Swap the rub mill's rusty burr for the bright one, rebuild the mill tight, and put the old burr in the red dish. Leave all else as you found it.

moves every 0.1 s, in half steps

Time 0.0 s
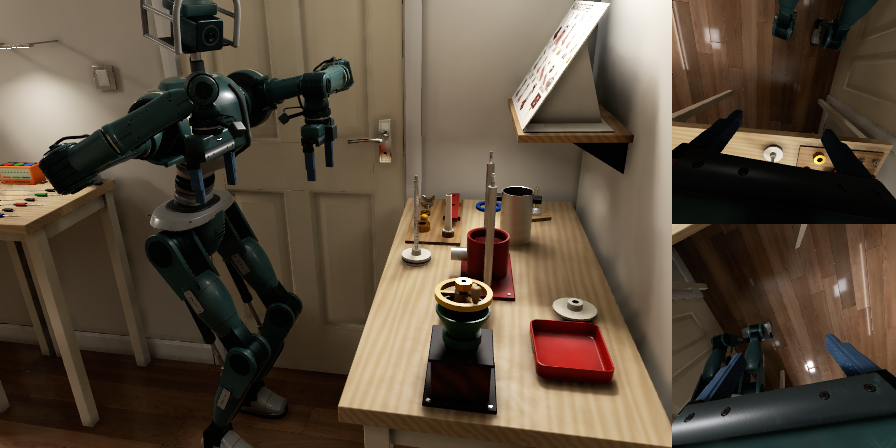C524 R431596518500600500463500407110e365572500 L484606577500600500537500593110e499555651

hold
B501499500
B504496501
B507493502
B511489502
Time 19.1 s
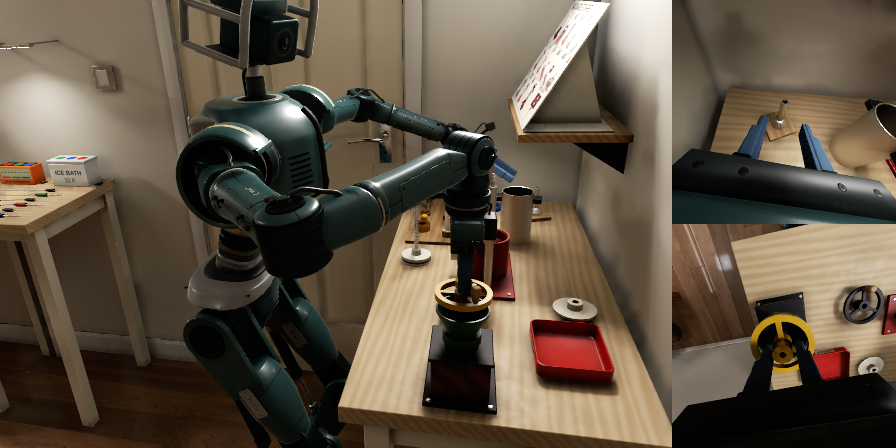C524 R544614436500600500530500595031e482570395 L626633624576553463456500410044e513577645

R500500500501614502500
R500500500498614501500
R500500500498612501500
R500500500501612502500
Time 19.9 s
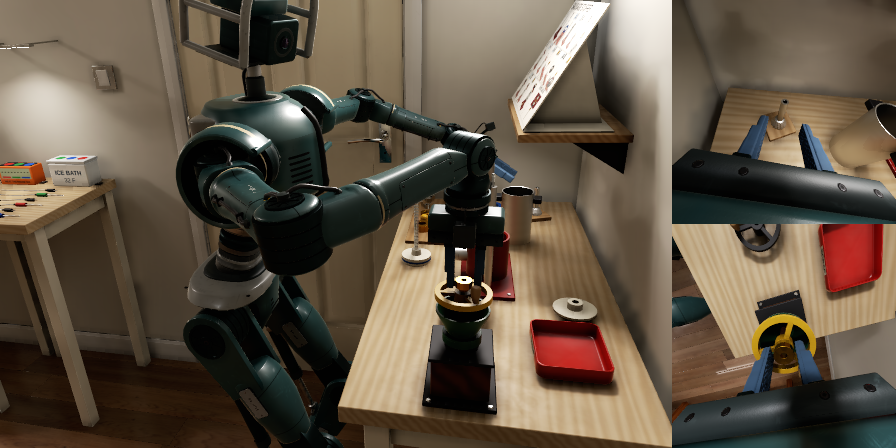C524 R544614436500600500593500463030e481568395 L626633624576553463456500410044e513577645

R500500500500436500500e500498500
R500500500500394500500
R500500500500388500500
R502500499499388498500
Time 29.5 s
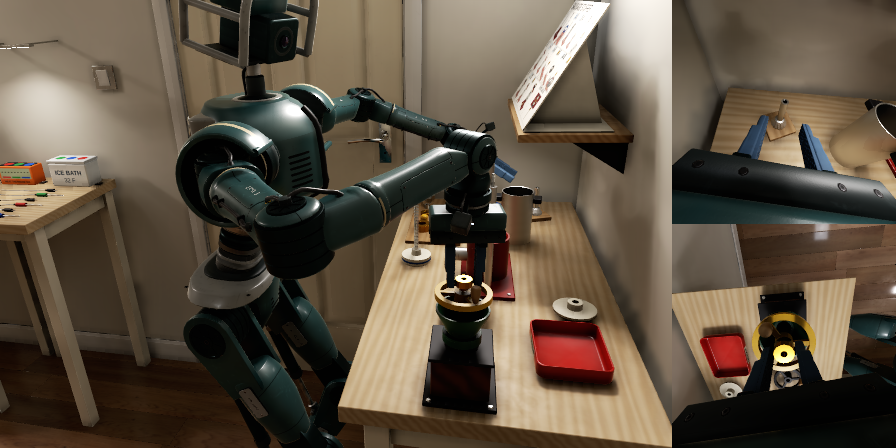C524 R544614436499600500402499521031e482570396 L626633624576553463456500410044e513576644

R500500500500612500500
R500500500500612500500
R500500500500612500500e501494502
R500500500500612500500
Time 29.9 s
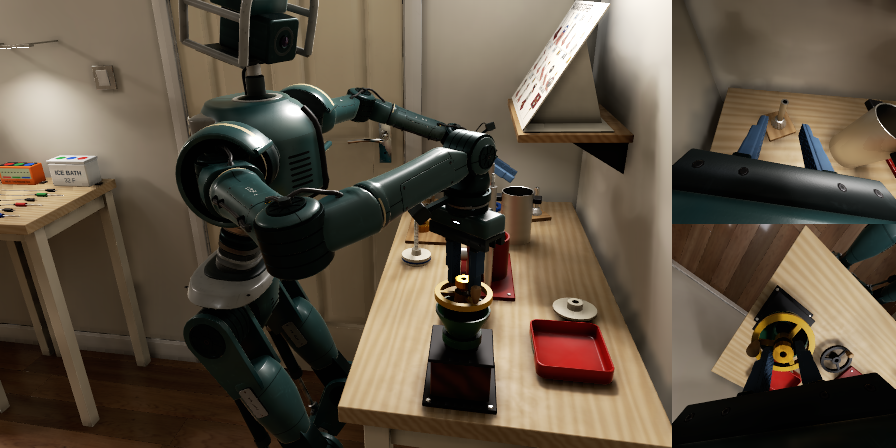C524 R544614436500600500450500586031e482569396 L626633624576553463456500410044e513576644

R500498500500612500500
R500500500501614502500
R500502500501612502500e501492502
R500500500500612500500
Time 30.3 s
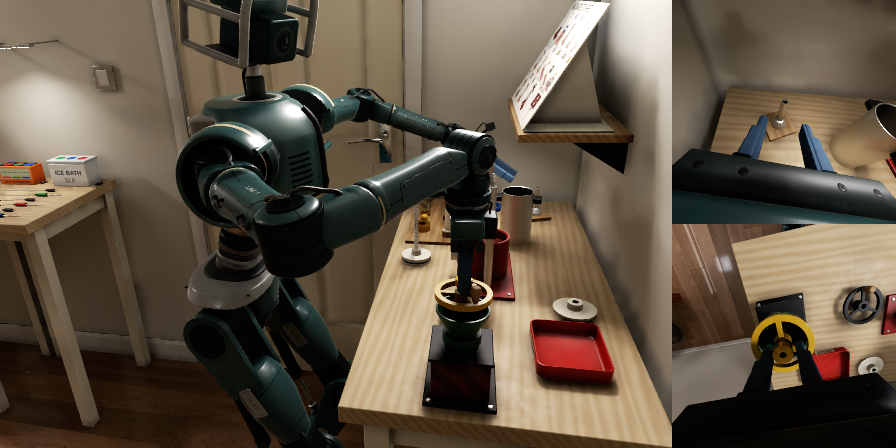C524 R544614436500600500530500595031e482569395 L626633624576553463456500410044e513577645

R500498500500612500500
R500500500501612502500
R500502500500614503500
R500500500498614501500
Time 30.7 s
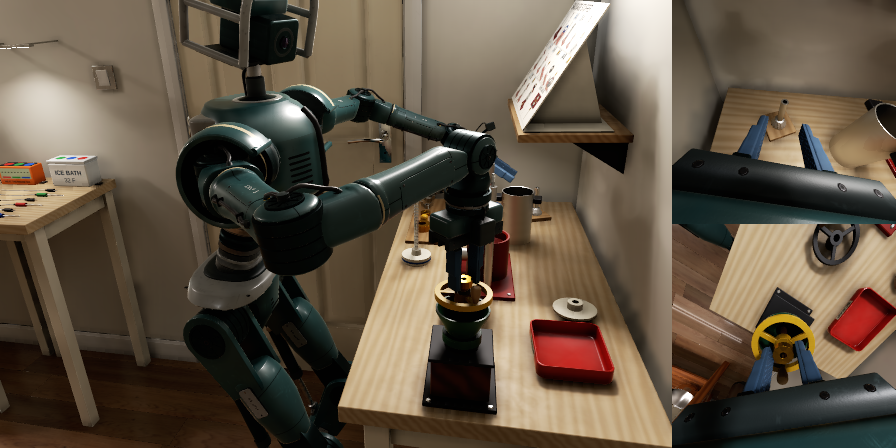C524 R544614436500600500591500541031e482568395 L626633624576553463456500410044e513577645

R500500500500612500500
R500500500500612500500e496492498
R500500500501596502469
R500500500500520500500
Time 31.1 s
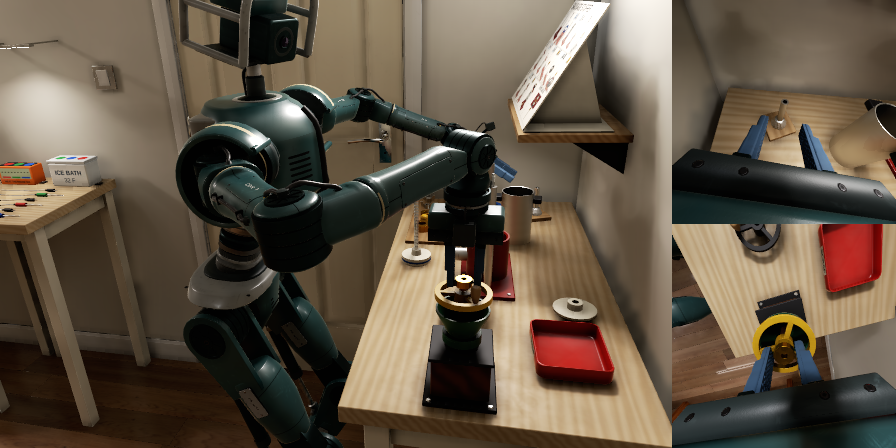C524 R544614436500600500596500470030e481567395 L625633624576553463456500410044e513576645

R500500500500436500500
R500498500500396500500
R500498500499388498500
R502498499499386498500
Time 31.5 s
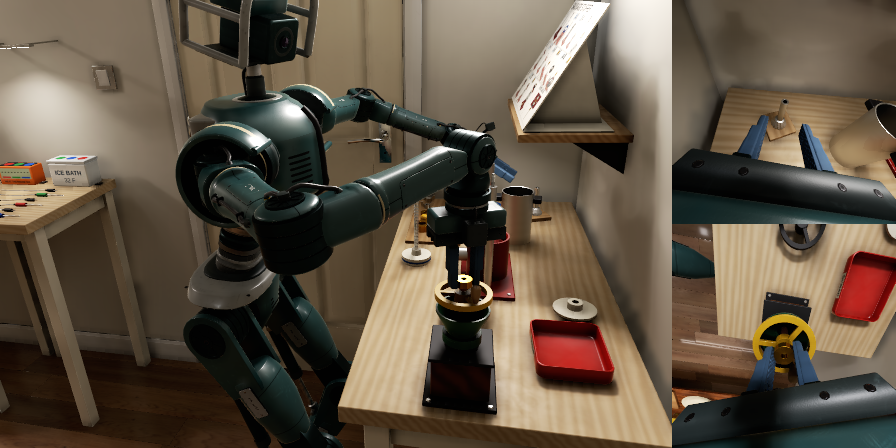C524 R544614436500600500597500524025e482568395 L626633624576553463456500410044e513576644

R503498500500386500500
R503498500502388499500e501494502
R503498500500388497500
R503496500500388497500
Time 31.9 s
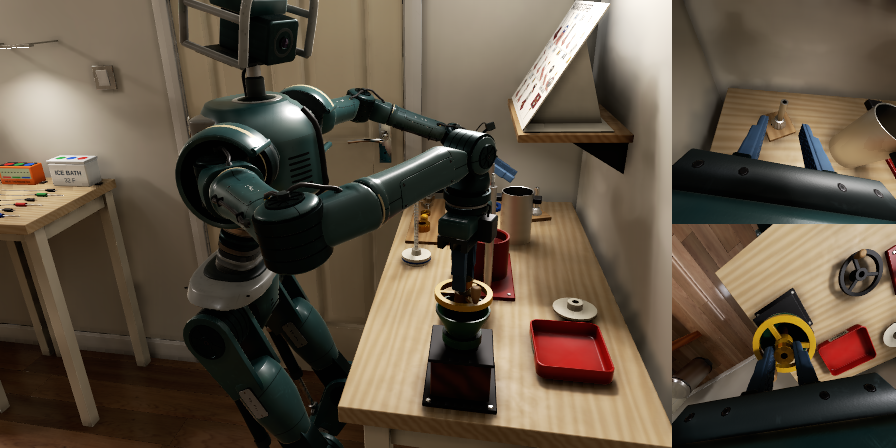C524 R544614436499600500547501589025e482568396 L625633624576553462456500410044e513577645

R503496500502388499500
R504496502502388499500
R504496502500388497500
R504496502503386498500
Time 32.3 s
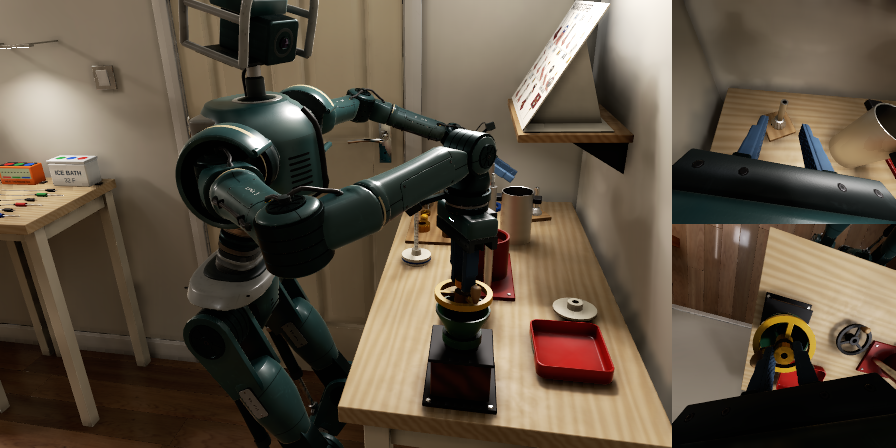C524 R544613435499600499476500597025e482569396 L625633624576553462456500410044e513577645

R504496502503386498500e496496498
R504496505502388499500
R504494505502388499500
R504494505502386499500
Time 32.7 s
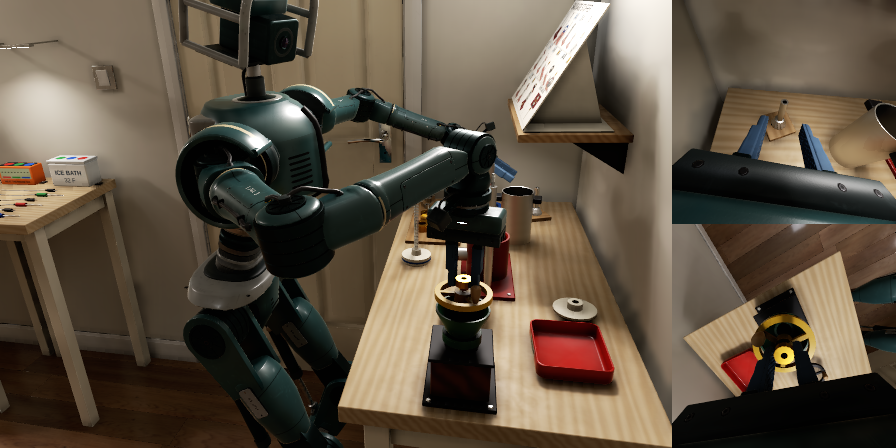C524 R544613435499600499412500547025e482569396 L625633624576553463456500410044e513577645

R504494505502386499500
R501494504502388499500
R501494504502388499500e500498500
R501494504503386500500
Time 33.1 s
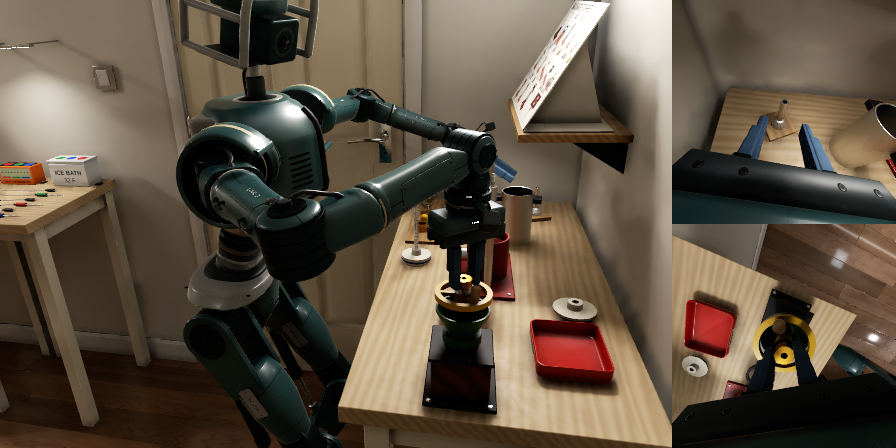C524 R544613435500600499410499456025e482570396 L626633624576553463456500410044e513576645

R501492504503386500500
R500496503502388499500
R500498503502388499500e501496502
R500500503500388500500
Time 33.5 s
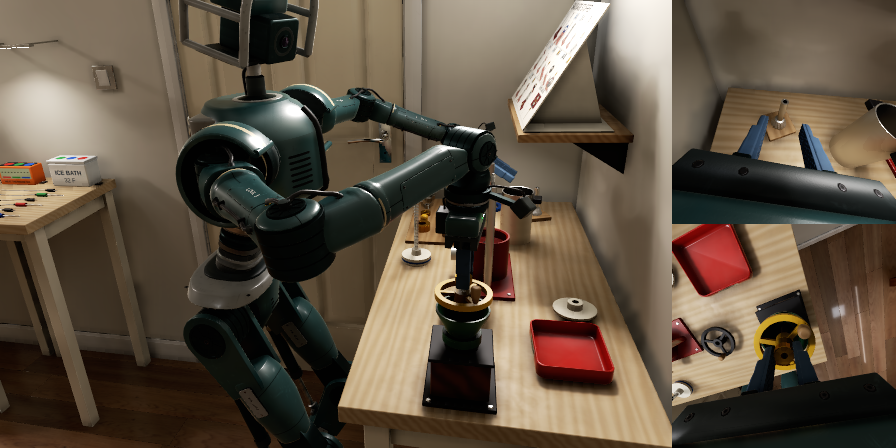C524 R544612436500600500473500404025e482570396 L626633624576553463456500410044e513576644

R500498503500394500500
R500498503500434500500
R500500500500476500500
R500500500
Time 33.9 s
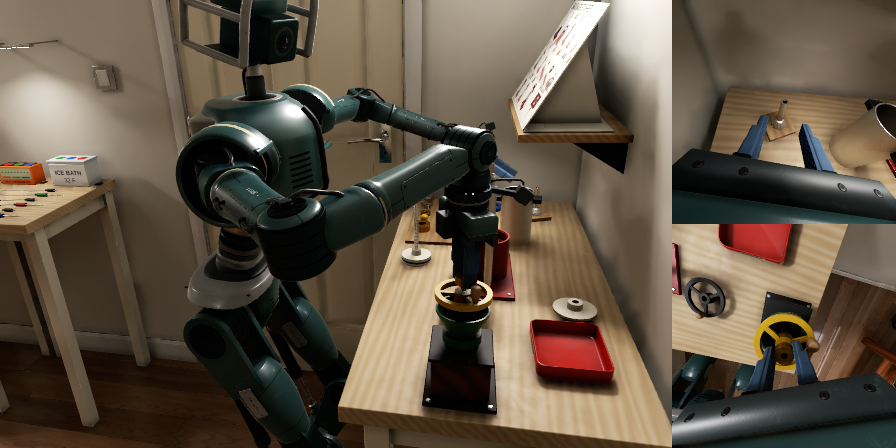C524 R544612436500600500523500403025e482570396 L626633624576553463456500410044e513576644

hold
R500496500
R500474500
R498454504
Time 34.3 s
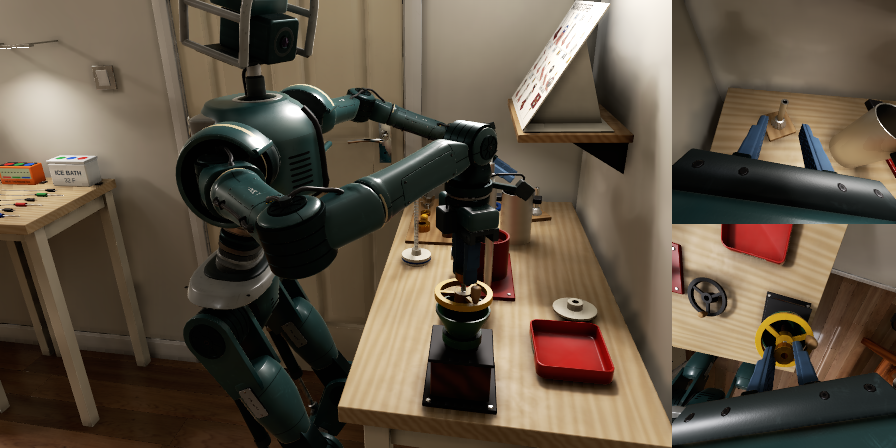C524 R544609436500600500523500403025e482570396 L626633624576553463456500410044e513576645

R494462528500504500500
R490486551500510500500
R488518568500512500500
R485544575500514500500
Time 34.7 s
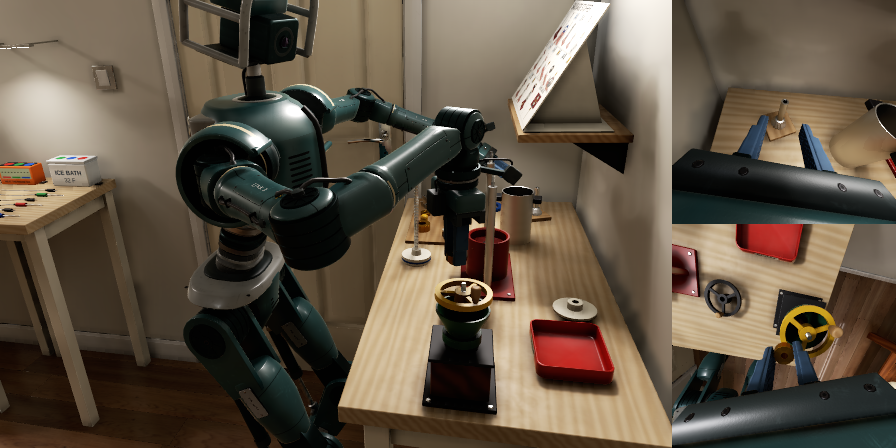C524 R543607445500600500517500402025e487568398 L626633624576553463456500410044e513576644

R485558578500514500500e529512518
R485558578501514502500e535514521
R485556578501514502500
R485558578502514499500
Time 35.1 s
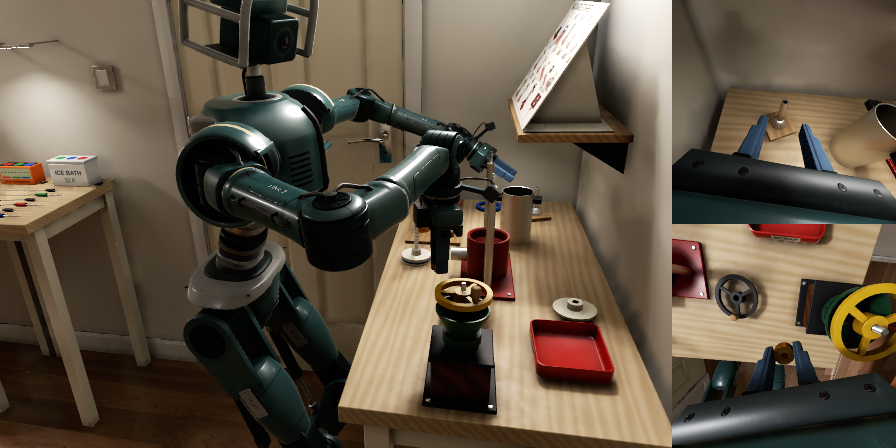C524 R539621465499600500505500400025e494572403 L625633624576553463456500410044e513576645

R485560578502514499500
R485558578500514500500
R485556578500514500500
R485556578500514500500
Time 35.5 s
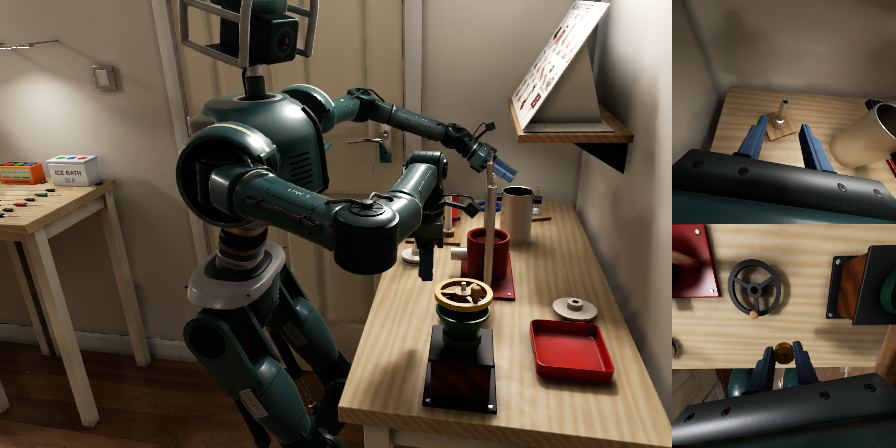C524 R537632480500600500496500400025e504579412 L626633624576553463456500410044e513576645

R484556576501514502500
R485558575503512500500
R488566566502512499500
R490574551500510500500
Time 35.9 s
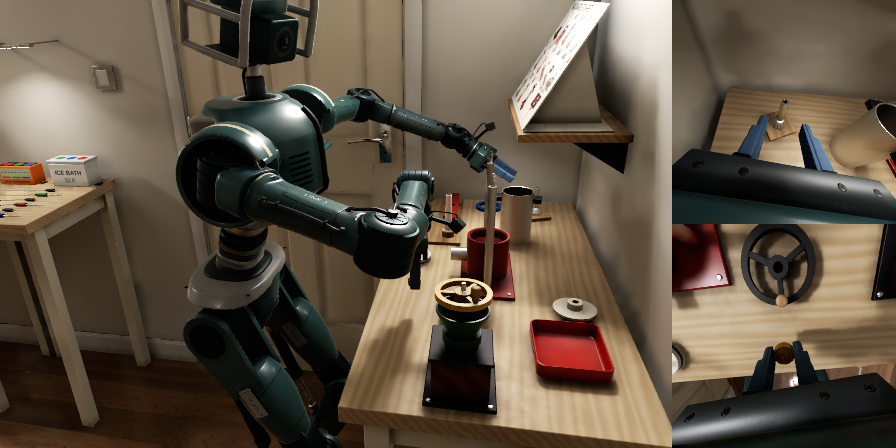C524 R533648497500600500485500401025e512587424 L626633624576553463456500410044e513576645

R495574529
R500568510
R500552500
R499532498
